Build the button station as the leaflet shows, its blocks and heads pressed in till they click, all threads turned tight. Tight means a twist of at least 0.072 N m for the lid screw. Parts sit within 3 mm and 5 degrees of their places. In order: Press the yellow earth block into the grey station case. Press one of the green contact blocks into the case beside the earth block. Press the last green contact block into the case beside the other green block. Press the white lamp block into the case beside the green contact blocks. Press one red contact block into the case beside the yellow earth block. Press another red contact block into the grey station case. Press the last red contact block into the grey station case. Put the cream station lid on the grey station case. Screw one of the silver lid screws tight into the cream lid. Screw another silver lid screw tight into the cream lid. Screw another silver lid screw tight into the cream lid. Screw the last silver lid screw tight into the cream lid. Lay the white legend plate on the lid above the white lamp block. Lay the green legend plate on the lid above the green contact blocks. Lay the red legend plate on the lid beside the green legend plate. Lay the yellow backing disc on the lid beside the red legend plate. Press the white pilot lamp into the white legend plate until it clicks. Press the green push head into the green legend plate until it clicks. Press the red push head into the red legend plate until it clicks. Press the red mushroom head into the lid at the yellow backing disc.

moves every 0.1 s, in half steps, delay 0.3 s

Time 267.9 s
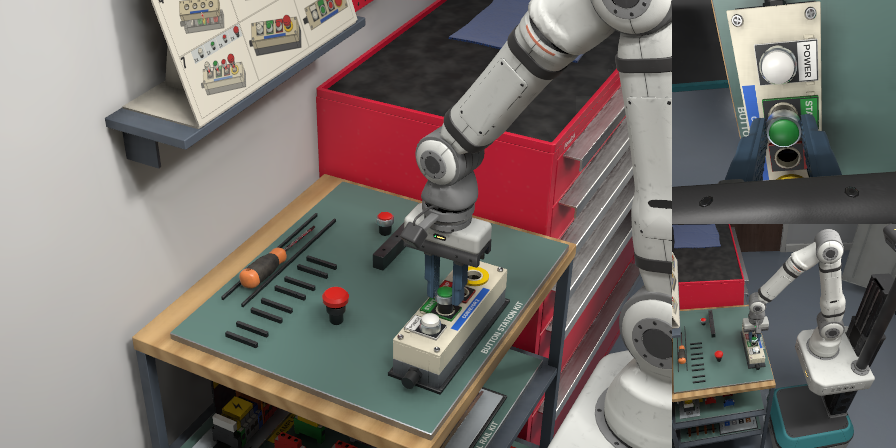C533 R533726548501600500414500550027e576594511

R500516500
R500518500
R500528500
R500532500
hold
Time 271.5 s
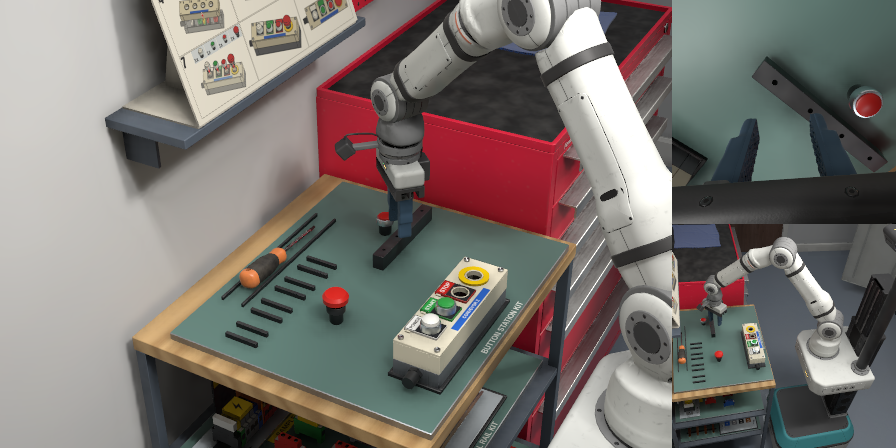C533 R517734611501600499482501598041e558619552

R496502520
R499500506
R498500500500500500500
hold
hold
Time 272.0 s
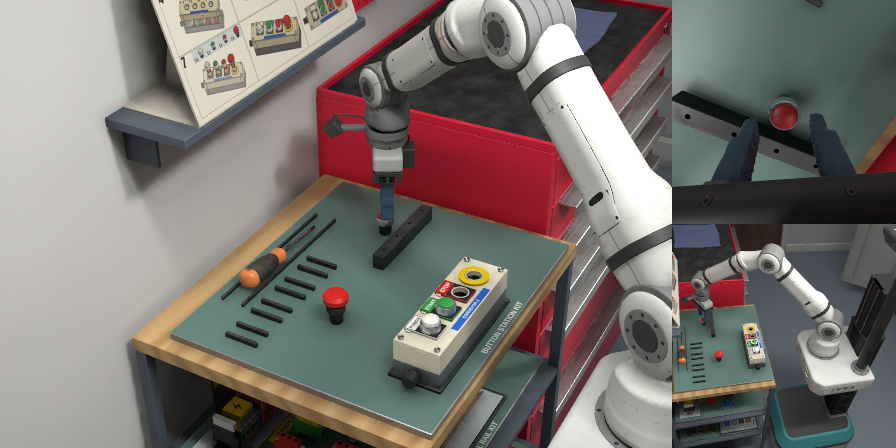C533 R513736624500600500500500600041e555626558

R498512498
R496524500
R496528500
R500520500
R502510500
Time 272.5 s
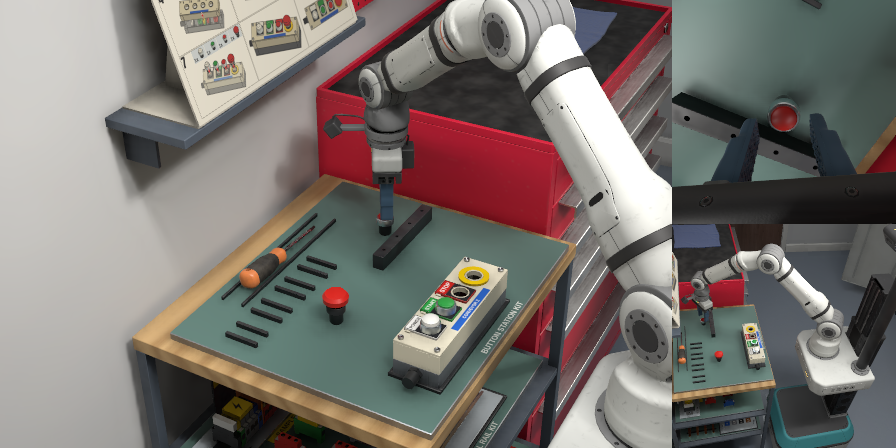C533 R513738624500600500500500600041e554628559

R500504500
hold
R500500500502500500460
R500498500502500500460
R500498500500500500460
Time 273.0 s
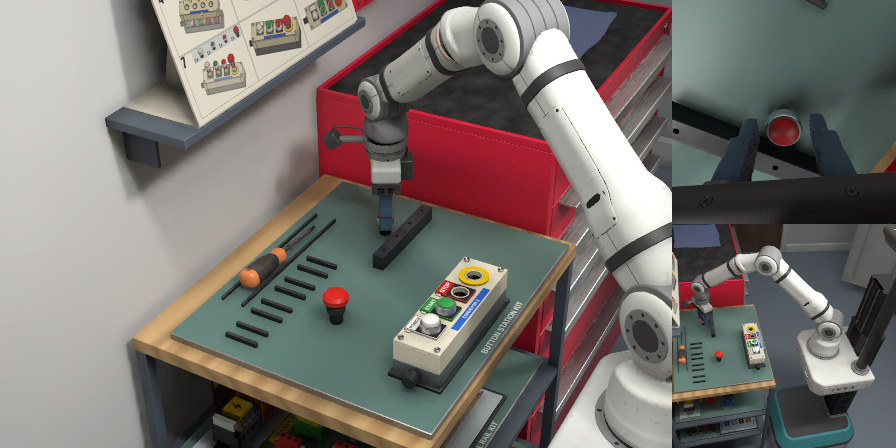C533 R513742624500600500500500600041e554629560

R500500498500500500466
hold
hold
R502498500
R502478498
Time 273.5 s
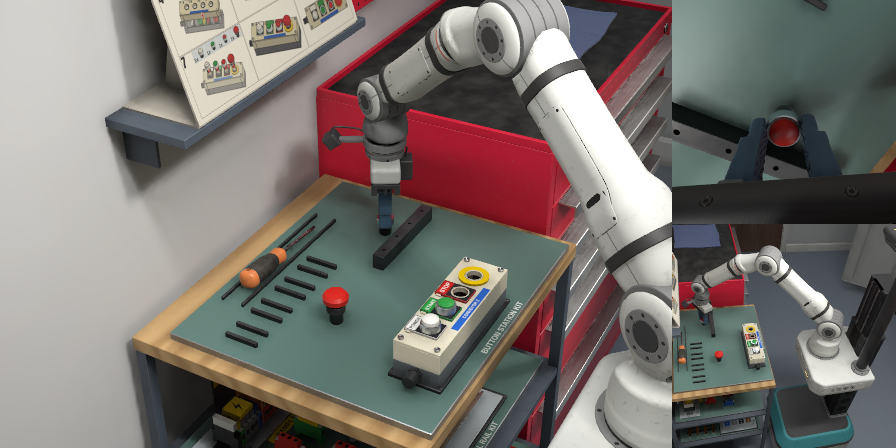C533 R513741624500600501500499600028e554629560

R503456492
R512446465
R526450437
R535462412498500500500
R541474400
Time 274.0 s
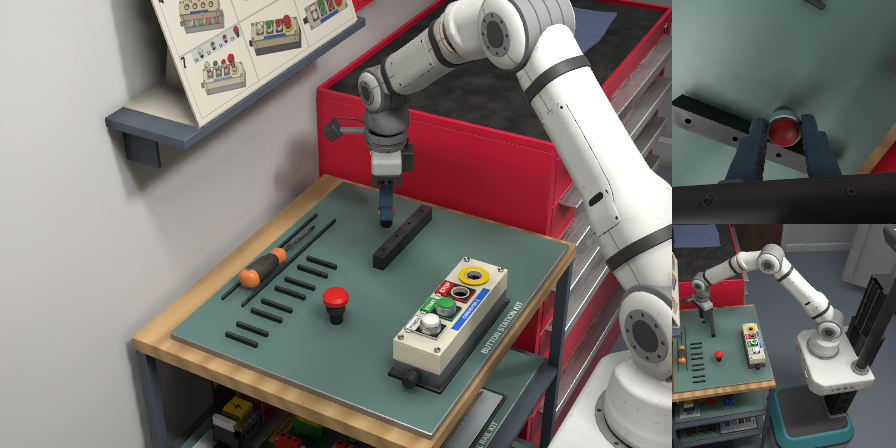C533 R514734621500600501500499600027e556623556

R543482396
R543482394
R541480392
R541480394
R541480394
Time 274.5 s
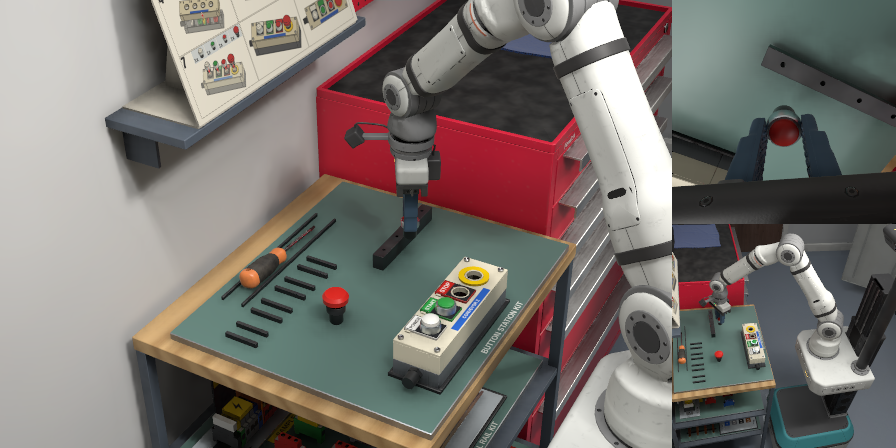C533 R524727595500600500500500600027e565607538

R543482396
R541482400
R535484410
R524494438
R512504467
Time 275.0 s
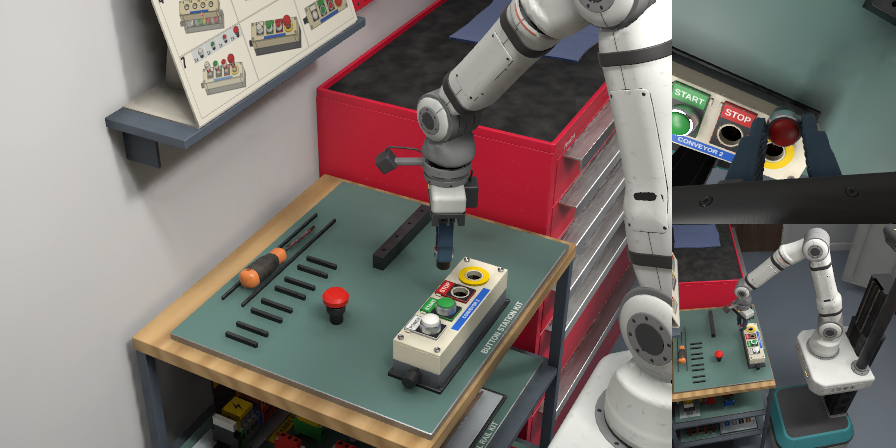C533 R536722567500600500500500600027e577596517

R503506488
hold
hold
hold
R500508502
